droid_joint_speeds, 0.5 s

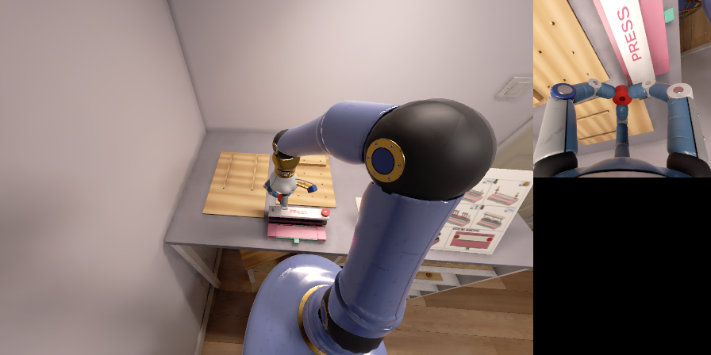R joints -5 13 19 124 -6 45 -101, 392 134 112, 0 0 -100, -62 79 0, 21, tips 0 -19 131, 16 9 132, -17 10 132. Torso joints 597. Base. Head 5 52. Camera 15 157 704, 62 5 -78, 8 -100 0

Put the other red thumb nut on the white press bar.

[0.10, -0.13, 0.28, 0.08, 0.01, 0.04, -1.31, 0.96, 0.000, 0.000, 0.000, 0.000, 0.000, 0.000, 0.000, 0.000, 0.000, 0.000, 0.000, 0.000, 0.000, 0.00, 0.00]
